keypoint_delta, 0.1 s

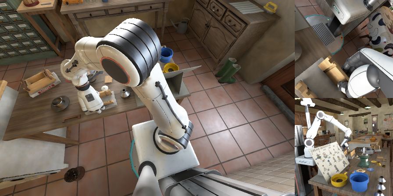R -326 664 307, -27 93 23, 46 33 -82, 8, tips 22 54 175, 33 86 176, 8 81 177, -14 61 80, -31 59 72. Base. Camera 739, 0 88 47, 100 0 0

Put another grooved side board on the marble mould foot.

R496502498511505496504499509t499511496i500496499m500493497r500500500l501500500
